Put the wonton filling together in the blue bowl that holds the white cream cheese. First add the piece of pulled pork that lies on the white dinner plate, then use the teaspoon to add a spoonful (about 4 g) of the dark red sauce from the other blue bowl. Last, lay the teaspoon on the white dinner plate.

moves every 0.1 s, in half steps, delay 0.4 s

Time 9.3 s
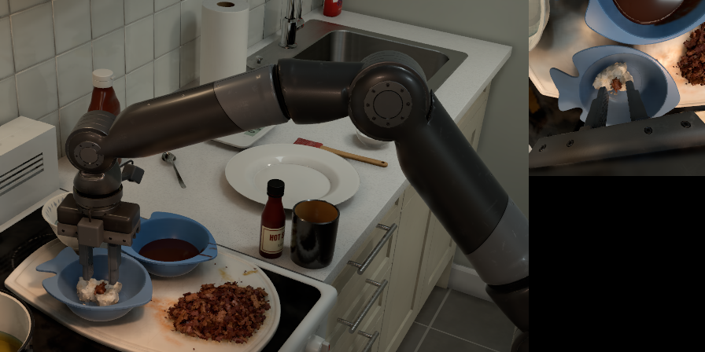C529 R450693505500600500598500482029e547607495

R519498608500482500500
R521498607500482500500
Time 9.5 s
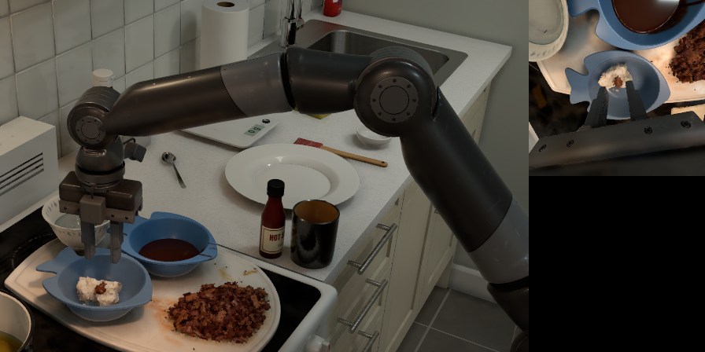C529 R450687508500600500598500482029e549606496

R522498609502482499500
R522498609502482499500
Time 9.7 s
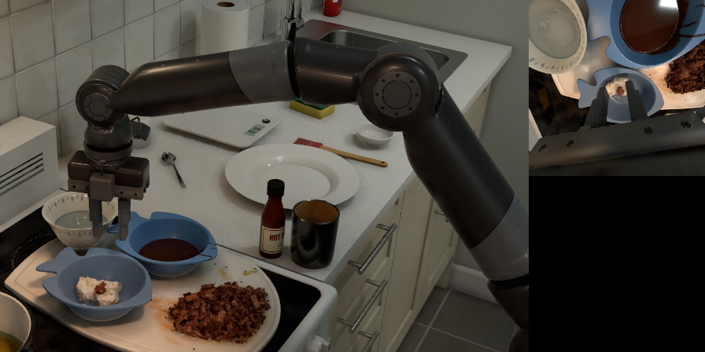C529 R452682519500600500599500489029e550606500

R521502607500482500500
R522506609500482500500
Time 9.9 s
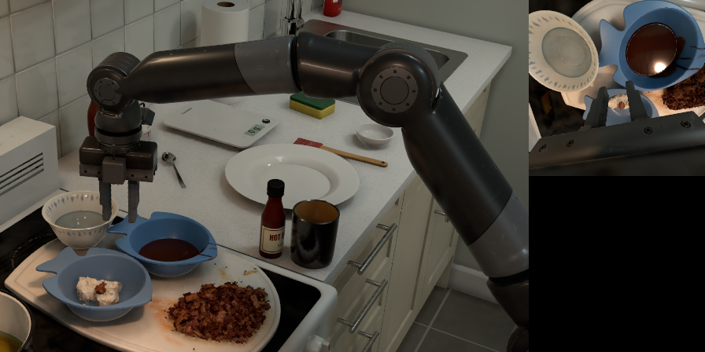C529 R454682530500600500600500496029e551607506

R521510607502480499500
R521514607503482501500
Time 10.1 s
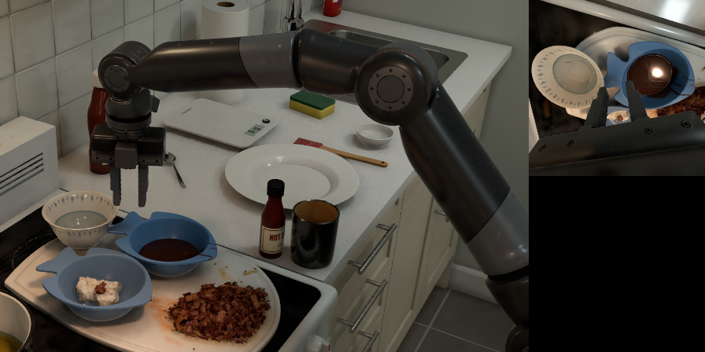C529 R456682542500600500600500503029e552609511

R521518607505486502500
R521524607505488502500
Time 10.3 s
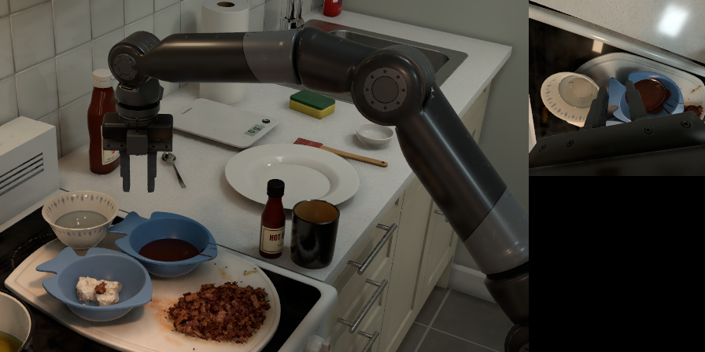C529 R459682554500600500600500510029e552612516

R517530605505486502500
R517534605508484502500
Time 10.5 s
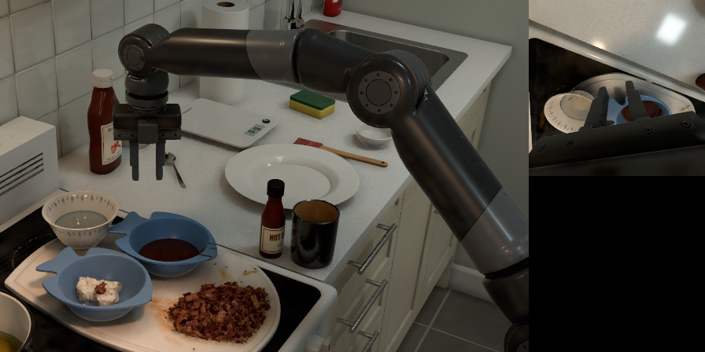C529 R461683566500600500599500517029e551616521

R517536600508484502500
R517544591505488502500
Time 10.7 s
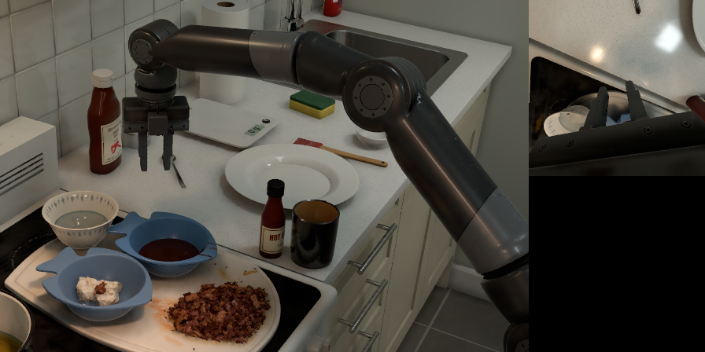C529 R463685578499600502597500522029e551621527

R513552577504492500500
R508548551
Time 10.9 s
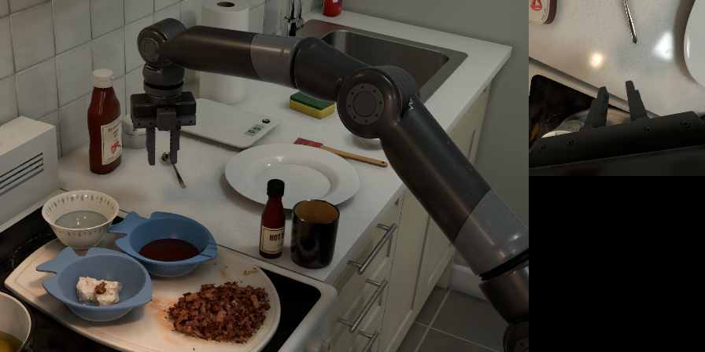C529 R465688589499600503596500527029e550626532

R506536527
R504518511500500500500
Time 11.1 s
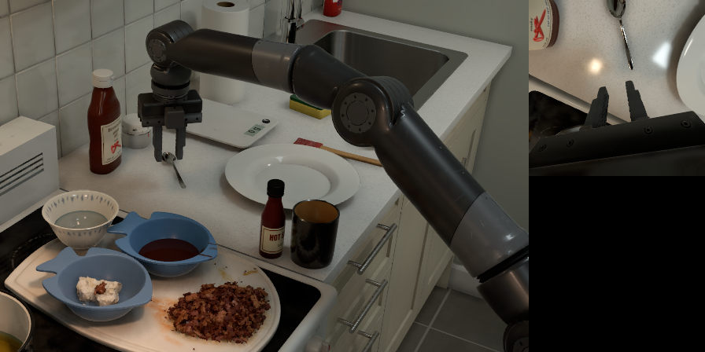C529 R466692600497600506594500533029e549633536

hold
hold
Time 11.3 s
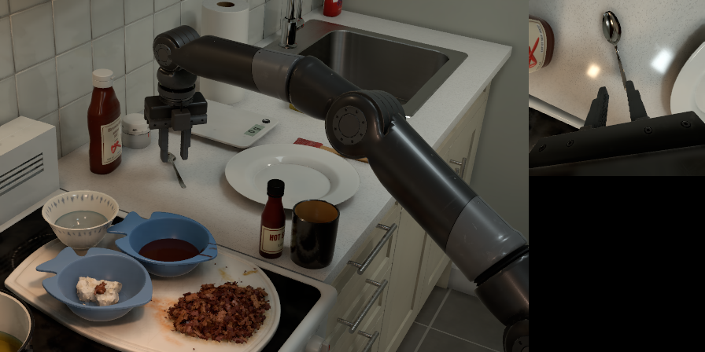C529 R468696607497600507593500536029e548640541

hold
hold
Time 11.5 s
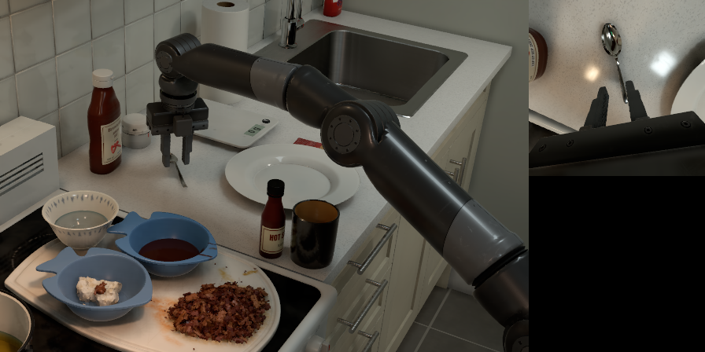C529 R469702612497600507593500537029e547644542

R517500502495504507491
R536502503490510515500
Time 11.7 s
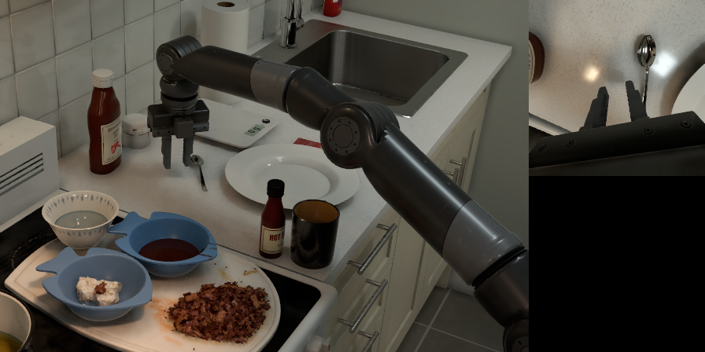C529 R469703612497600507593500537029e547645543

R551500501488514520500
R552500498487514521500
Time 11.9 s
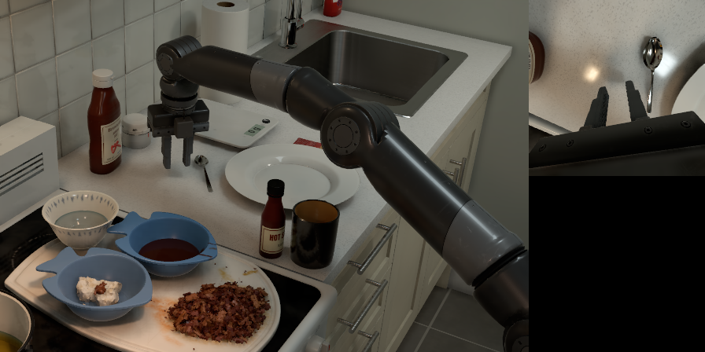C529 R469702612497600507593500537029e547645543

R548498500485514522500
R539504501486512519500
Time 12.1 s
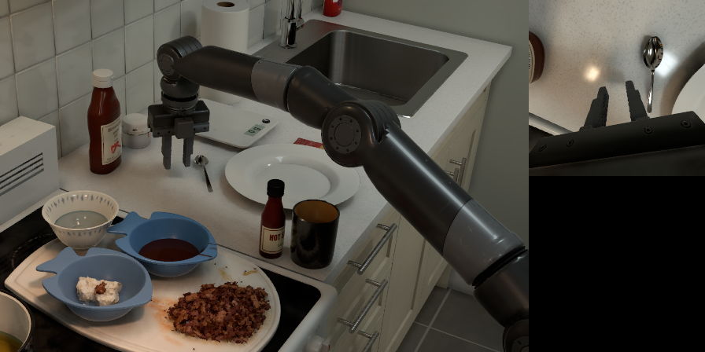C529 R470703612496600506593502536029e549642543

R525512500492506511500
R509522500497502504500
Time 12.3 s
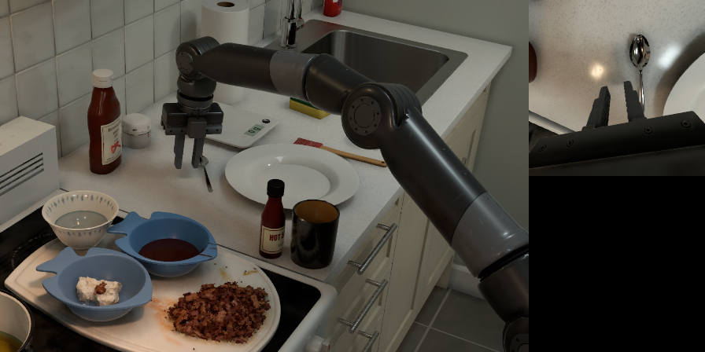C529 R475703613489599502595510531020e557635545

R497524499
R497522499
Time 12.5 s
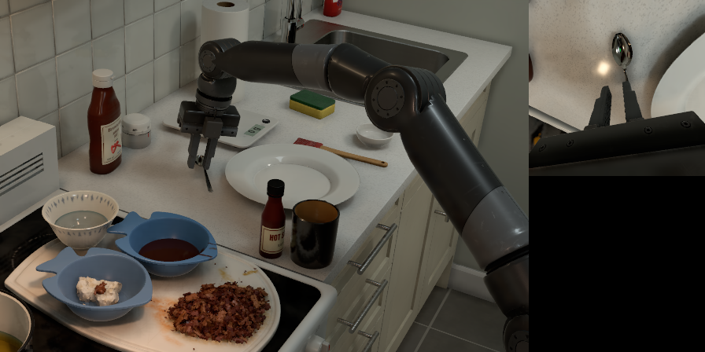C529 R480703613481598497595519525020e565629547

R497512499
hold
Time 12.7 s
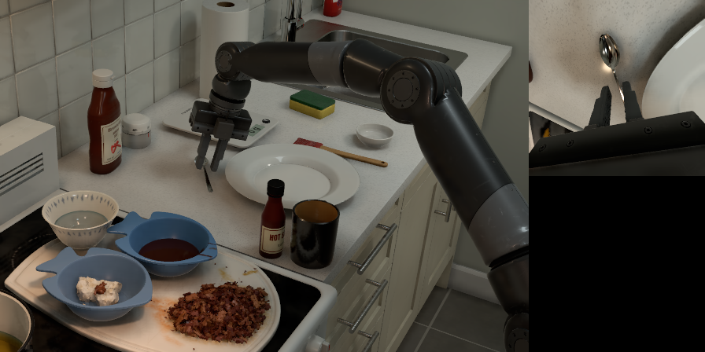C529 R483704613476597495595525521020e569627548

R499508498500500500480
hold
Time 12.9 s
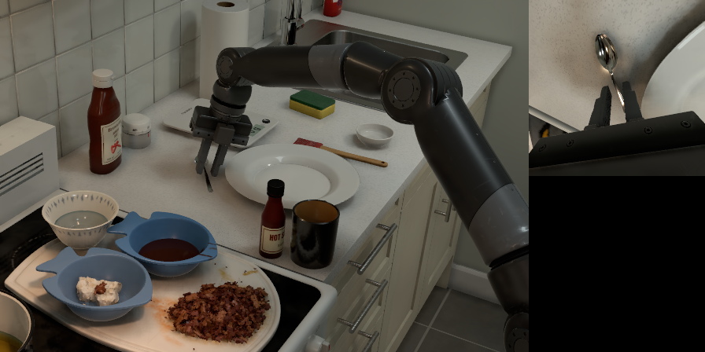C529 R483707613476597495595525521020e569628548

hold
hold
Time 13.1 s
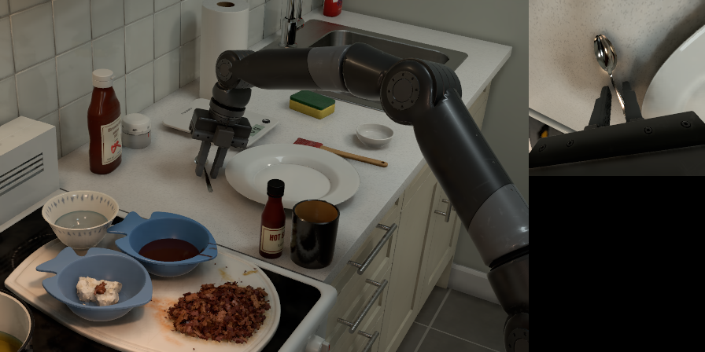C529 R483707613476597495595525521020e569628548

hold
hold
hold
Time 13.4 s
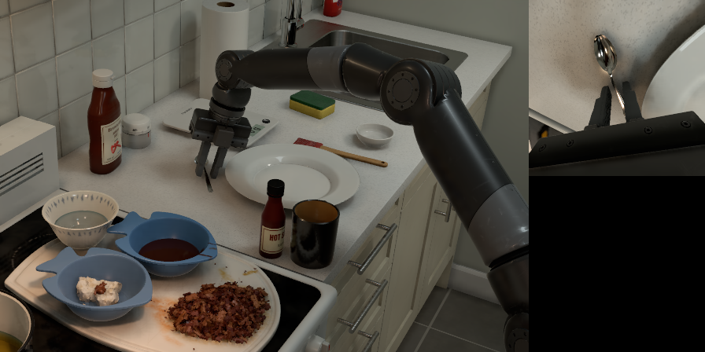C529 R483707613476597495595525521020e569628548

hold
R499482498503500489500
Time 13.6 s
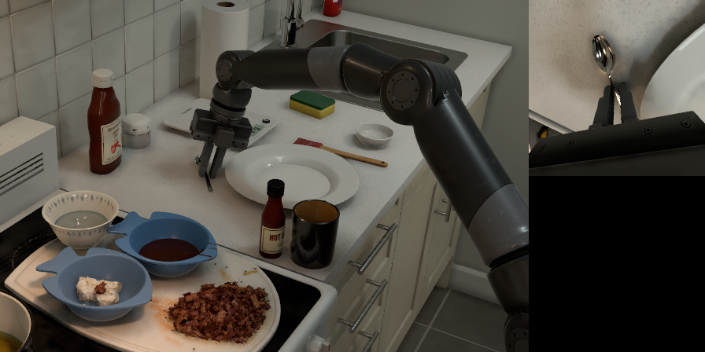C529 R483708613476597495595524521007e569628548

R502458495505500476500
R502438483509498467500
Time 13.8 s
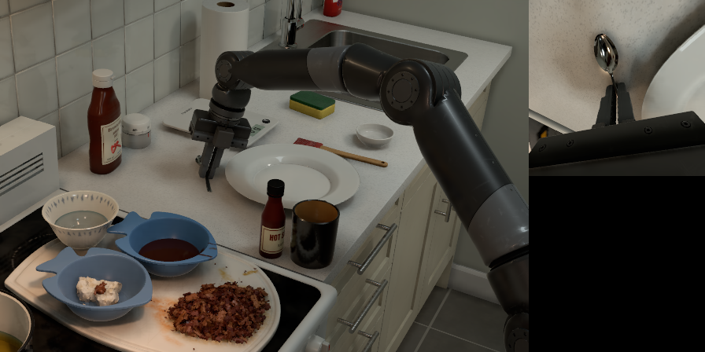C529 R483708612476597495595525521006e569628548

R504434470508500466500
R495432446502504476500
R489436423498508488500
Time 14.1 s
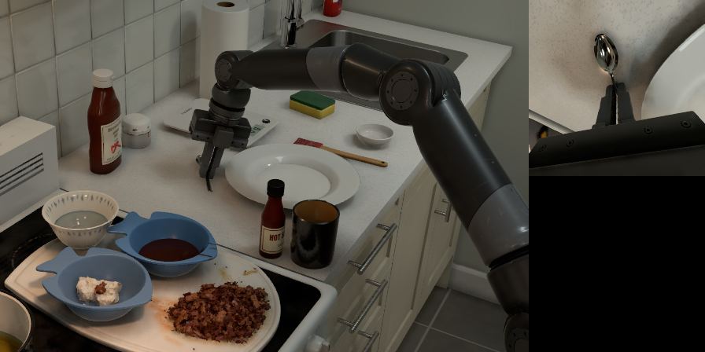C529 R483707613479598495595522521006e568628548

R487444407495508496500
R486452398495510498500
